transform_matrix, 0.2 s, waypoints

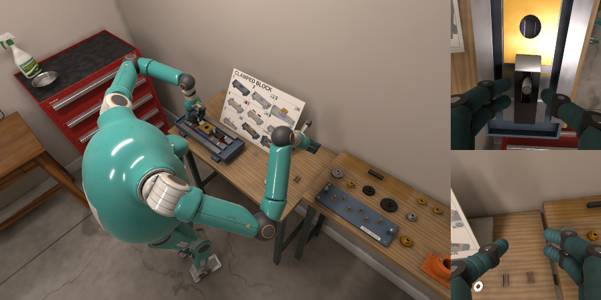R 583 -278 230, 69 8 -72, 12 -99 0, 41, tips 0 -30 145, 12 29 146, -12 29 147. L 358 260 101, 0 3 -100, -98 -19 0, 35, tips 0 27 145, 12 -25 146, -12 -25 146. Base. Camera 5 -710 1066, 28 56 -78, 82 -56 -11
right matrix: 0.714 0.118 0.691 0.583 0.083 -0.993 0.084 -0.278 0.696 -0.003 -0.718 0.230; gripper: 0.041; thumb: 0.000 -0.030 0.145; index: 0.012 0.029 0.146; middle: -0.012 0.029 0.147
left matrix: 0.193 -0.981 -0.002 0.358 -0.981 -0.193 0.031 0.260 -0.031 -0.004 -1.000 0.101; gripper: 0.035; thumb: 0.000 0.027 0.145; index: 0.012 -0.025 0.146; middle: -0.012 -0.025 0.146
base: 0.000 0.000 0.000

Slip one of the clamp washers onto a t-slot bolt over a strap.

right matrix: 0.713 0.118 0.691 0.583 0.083 -0.993 0.084 -0.278 0.696 -0.003 -0.718 0.231; gripper: 0.042; thumb: 0.000 -0.031 0.145
left matrix: 0.194 -0.981 -0.002 0.358 -0.981 -0.194 0.031 0.260 -0.031 -0.004 -1.000 0.101; gripper: 0.038; index: 0.012 -0.026 0.146; middle: -0.012 -0.026 0.146
